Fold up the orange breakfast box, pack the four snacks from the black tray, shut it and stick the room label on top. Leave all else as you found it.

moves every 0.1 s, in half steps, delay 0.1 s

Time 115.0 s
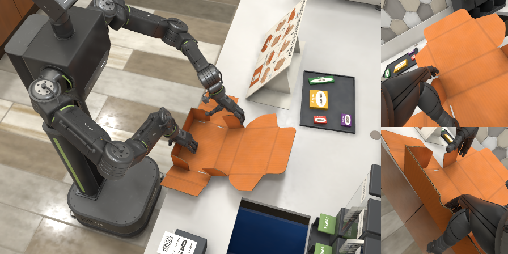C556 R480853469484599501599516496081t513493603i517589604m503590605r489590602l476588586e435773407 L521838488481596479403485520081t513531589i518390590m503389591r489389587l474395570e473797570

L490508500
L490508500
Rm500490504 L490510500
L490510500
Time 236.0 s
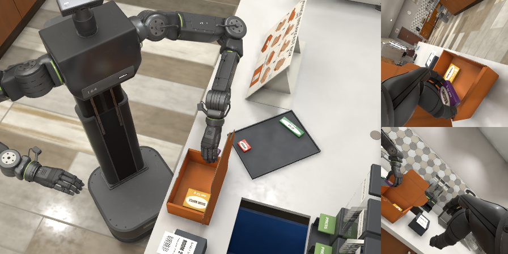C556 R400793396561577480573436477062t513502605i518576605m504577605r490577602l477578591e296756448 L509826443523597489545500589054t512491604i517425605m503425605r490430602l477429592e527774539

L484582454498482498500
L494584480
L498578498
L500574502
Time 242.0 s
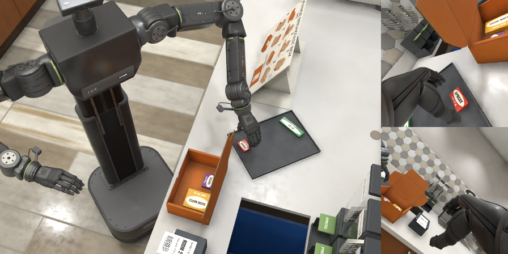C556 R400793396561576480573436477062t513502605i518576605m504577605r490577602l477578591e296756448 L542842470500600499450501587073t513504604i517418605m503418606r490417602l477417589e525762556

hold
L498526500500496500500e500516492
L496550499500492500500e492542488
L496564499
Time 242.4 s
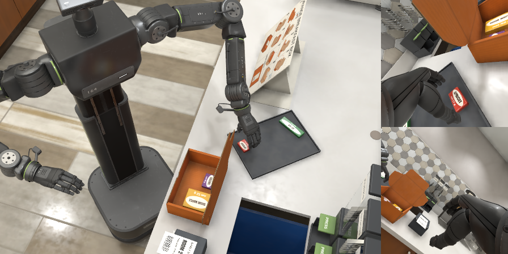C556 R400793396561576480573436477062t513502605i518576605m504577605r490577602l477578591e296756448 L542846470500600499449501586073t513504604i517418605m503418606r489417602l477417589e525765556

L496558501
L498538502
L498520502
hold
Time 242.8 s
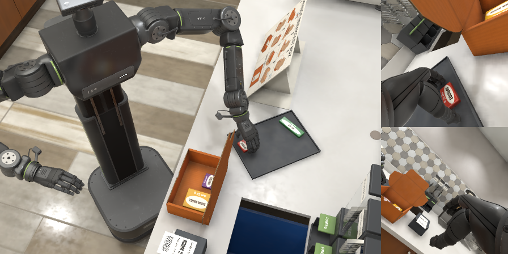C556 R400793396561577480573436477062t513502605i518576605m504577605r490577602l477578591e296756448 L542853470500600499447501585073t513504604i517418605m503418606r490417602l477417589e523770554

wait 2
Lt500497500i500503500m500502500r500502500l500502501
Lt500494500i500505500m500504500r500504500l500504502
Li500505500m500504500r500504500l500504502
Lt500495500i500505500m500505500r500504500l500504502
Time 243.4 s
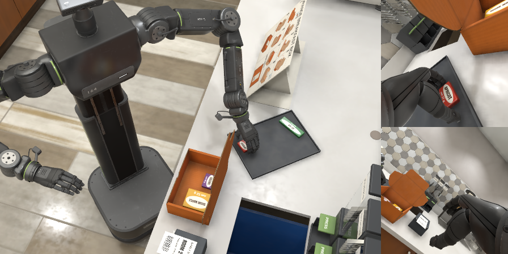C556 R400793396561576480573436477062t513502605i518576605m504577605r490577602l477578591e296756448 L542854470500600499447501585066t513500604i517422605m503421606r490420602l477420590e523771554

Lt500495500i500505500m500505500r500504500l500505502
Lt500495500i500505500m500505500r500505500
Lt500495500i500505500m500505500r500505500l500505501
Lt500495500i500505500m500505500r500505500l500504500
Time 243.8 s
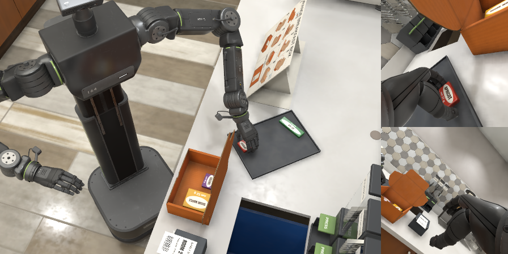C556 R400793396561576480573436477062t513502605i518576605m504577605r490577602l477578591e296756448 L542854470500600499447501585054t513494604i517428605m503426606r490426602l477425592e523771554

Lt500495500i500505500m500505500r500505500l500503500
Lt500496500i500505500m500505500r500505500l500503499
Lt500501500i501500500m500502500r500505500l500504500
Lt500495500i500502500r500505500l500505500
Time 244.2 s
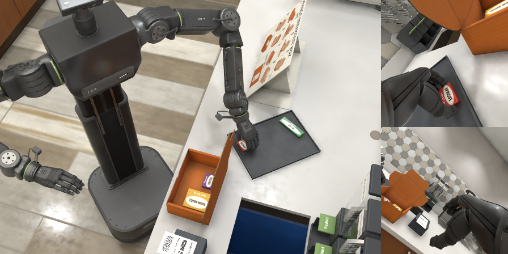C556 R400793396561576480573436477062t513502605i518576605m504577605r490577602l477578591e296756448 L542854470500600499447501585048t513491604i517432605m503431606r490431602l477430592e523771554

Lt500488499i500504500m500502499l500503500
Lt501484498i500507499m500503499
hold
Li500509499m500506499r500502500l500501500
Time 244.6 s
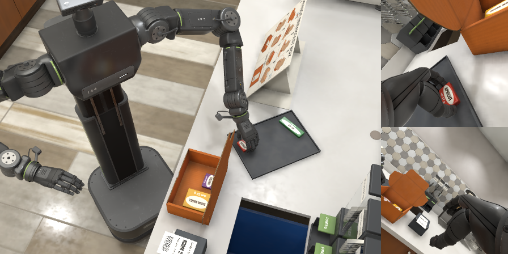C556 R400793396561576480573436477062t513502605i518576605m504577605r490577602l477578591e296756448 L542854470500600499447501585046t513490604i518431605m503431605r490436602l477435592e523771554

hold
hold
L498470502
L497438504
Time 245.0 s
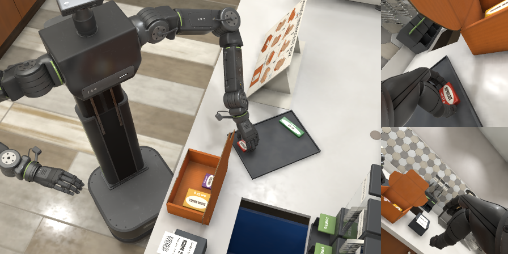C556 R400793396561576480573436477062t513502605i518576605m504577605r490577602l477578591e296756448 L542854470500600499447501585046t513489604i518431605m503431605r490437602l477435592e523771554

L491406506500502500500
L479390512500506500500
L448398525500518500500
L418416537500532500500
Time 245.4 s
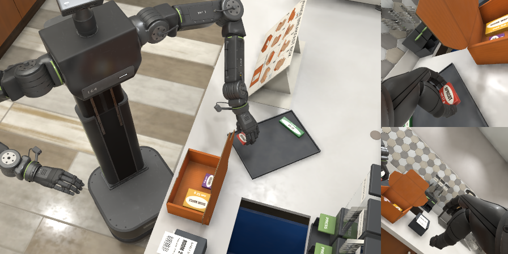C556 R400793396561576480573436477062t513502605i518576605m504577605r490577602l477578591e296756448 L539837472501600499450501587046t513489604i518432605m503431605r490437602l477436592e526756558

L395436539502542502500
L385450529502546502500
L391466494502548502500
L403478451500548502500
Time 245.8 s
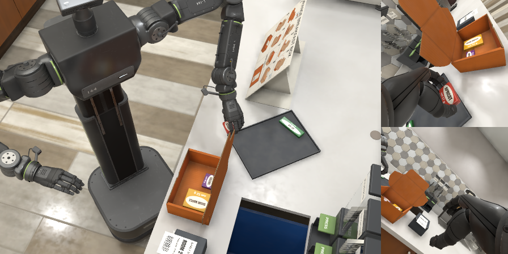C556 R400793396561576480573436477062t513502605i518576605m504577605r490577602l477578591e296756448 L522828476501600500472501596046t513489604i518432605m503431605r490437602l477436592e526741559

L416488415500548502500
L425492392500548502500e490672466
L429494383500548502500
L428494376500550500500
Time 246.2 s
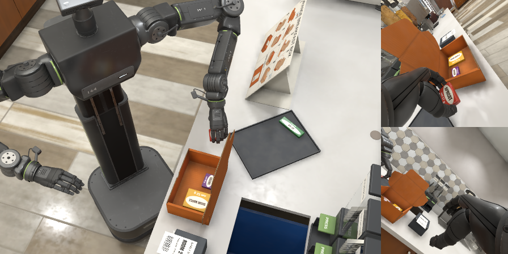C556 R400793396561577480573436477062t513502605i518576605m504577605r490577602l477578591e296756448 L509826460500600500498500600046t513489604i518432605m503431605r490437602l477436592e525765554

L428496374500550500500
L429502379498546500500
L442534399498538500500
L456566429498528500500
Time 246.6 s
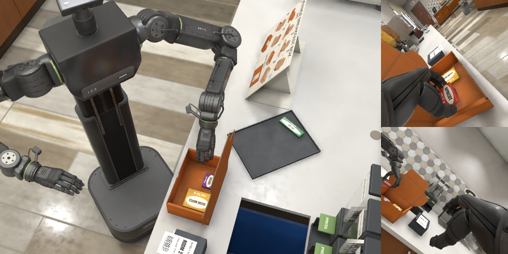C556 R400793396561577480573436477062t513502605i518576605m504577605r490577602l477578591e296756448 L498828440500600500525500597046t513489604i518432605m503431605r490437602l477436592e522785535

L477584461
L490584486
L498578500
L499574504
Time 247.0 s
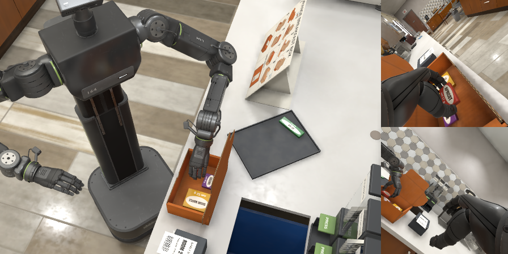C556 R400793396561576480573436477062t513502605i518576605m504577605r490577602l477578591e296756448 L494841435499600500531500595046t513489604i518432605m503431605r490437602l477436592e518792529

L500560502
L502548502
L502538502
L499532504
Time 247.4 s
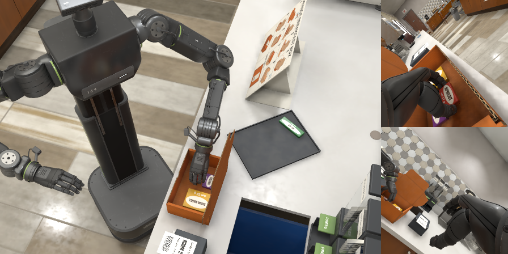C556 R400793396561576480573436477062t513502605i518576605m504577605r490577602l477578591e296756448 L495850435500600500531500595046t513489604i518432605m503431605r490437602l477436592e516795529

L499522504
hold
hold
hold
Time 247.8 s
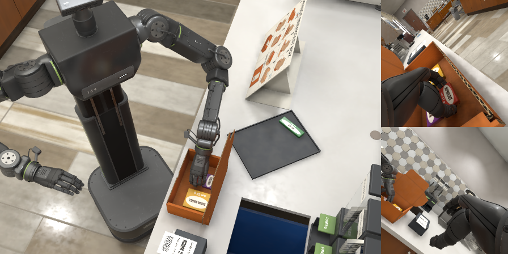C556 R400793396561576480573436477062t513502605i518576605m504577605r490577602l477578591e296756448 L495853435500600500531500595046t513489604i518432605m503431605r490437602l477436592e515796529

hold
Lt500493500i500505500m501503500
Lt500501500i500501500m500501500
Li500499500m500499500r500499500l500499500
Lt500501500i500498500m500498500r500498500l500498500
Lt500501500i500497500m500497500r500497500l500497500
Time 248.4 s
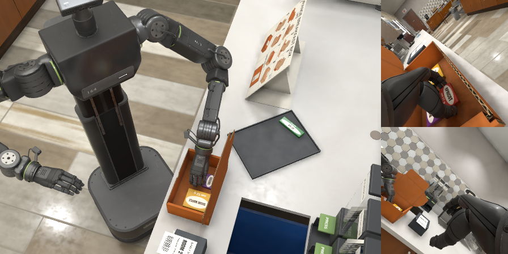C556 R400793396561576480573436477062t513502605i518576605m504577605r490577602l477578591e296756448 L494853435500600500531500595049t513492604i518430605m503430606r490437602l477435592e515796529

Lt500502500i500497500m500497500r500496500l500496500
Lt500506500i500495500m500495500r500490500l500491500
Lt500505500r500489500l500491499
Lm500498500
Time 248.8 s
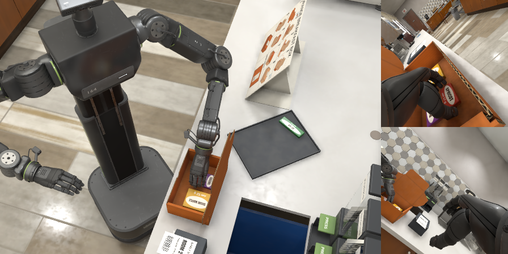C556 R400793396561576480573436477062t513502605i518576605m504577605r490577602l477578591e296756448 L494853435500600500531500595059t513496604i518425605m503425606r490427603l477425592e515796529

Ll500498499
hold
hold
L500468502t500499500i500501500m500501500r500501500l499498499
L500436502
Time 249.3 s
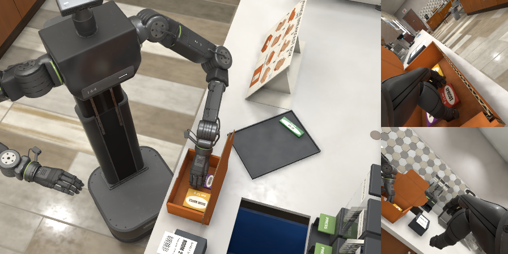C556 R400793396561576480573436477062t513502605i518576605m504577605r490577602l477578591e296756448 L494852435500600500531500595060t513497604i518425605m503424606r490424602l478426592e515795529

L502404502
L503388507
L512392531500490500500
L523404559500480500500
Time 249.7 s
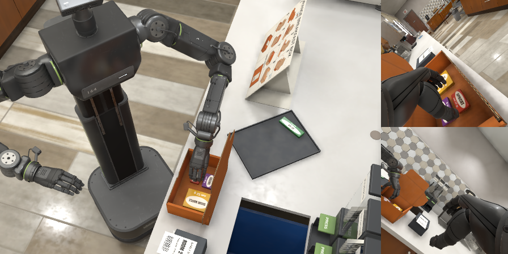C556 R400793396561576480573436477062t513502605i518576605m504577605r490577602l477578591e296756448 L495836436500600499530501595059t513496604i518425605m503425606r490425602l478427592e520790531

L538436591500466500500
L546462612500458502500
L552482624500454502500
L554492626502452500500
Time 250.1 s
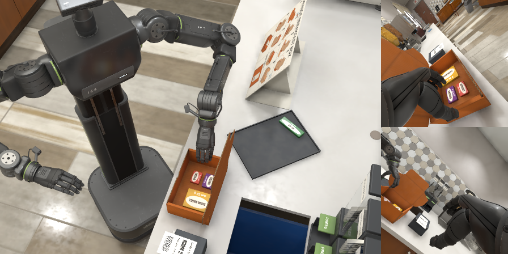C556 R400793396561576480573435477062t513502605i518576605m504577605r490577602l477578591e296756448 L501827450500600499512501599059t513496604i518425605m503425606r490425602l478427592e523781543

L556496612502452500500
L558500594502452500500
L560502570500454500500
L564506551500454500500
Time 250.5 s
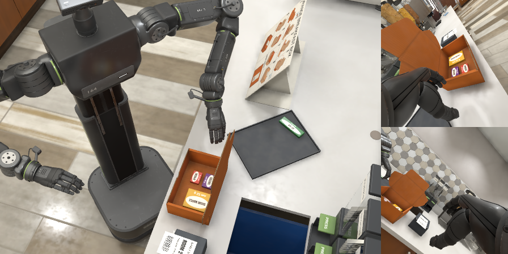C556 R400793396561576480573435477062t513502605i518576605m504577605r490577602l477578591e296756448 L512827469500600499481501598059t513496604i518425605m503425606r490425602l478427592e526753559

L568508537500452500500
L572510528502452502500
L575512524502452500500
L575512522500452500500
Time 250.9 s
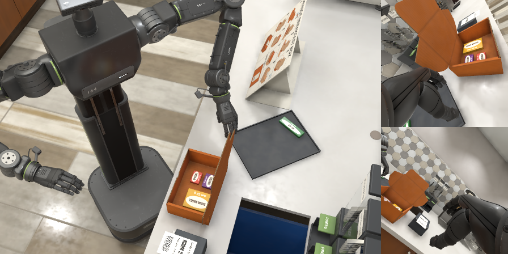C556 R400793396561576480573436477062t513502605i518576605m504577605r490577602l477578591e296756448 L524829474500600499455500589059t513496604i518425605m503425606r490425602l478427592e527746558

L574512520500450500500
L574512520500450500500
L574512520500450498500
L574510520500452498500
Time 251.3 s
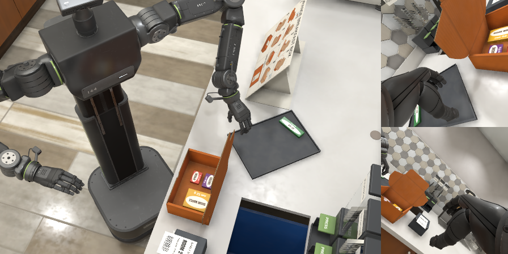C556 R400793396561576480573436477062t513502605i518576605m504577605r490577602l477578591e296756448 L536831477499600499432500573059t513496604i518425605m503425606r490425602l478427592e526747558

L572512520500452498500
L570512519500452500500
L568514519500452500500
L566514519500452500500
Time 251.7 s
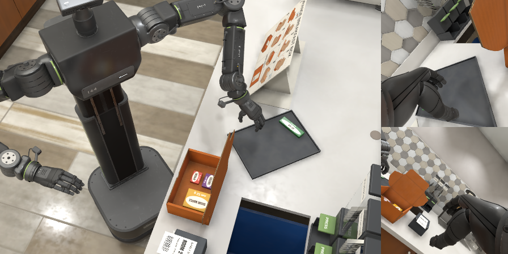C556 R400793396561576480573436477062t513502605i518576605m504577605r490577602l477578591e296756448 L548833480499600499414500552059t513496604i518425605m503425606r490425602l478427592e526752559

L566514519500452498500
L563514520500452498500
L563514520500452498500
L561516520502452500500
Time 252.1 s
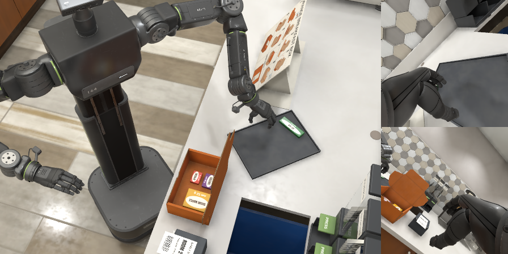C556 R400793396561576480573436477062t513502605i518576605m504577605r490577602l477578591e296756448 L560835483500600499404500526059t513496604i518425605m503425606r490425602l478427592e525760558

L561516520500450500500
L562516518500450498500
L561516520500452498500
L559516519502452498500
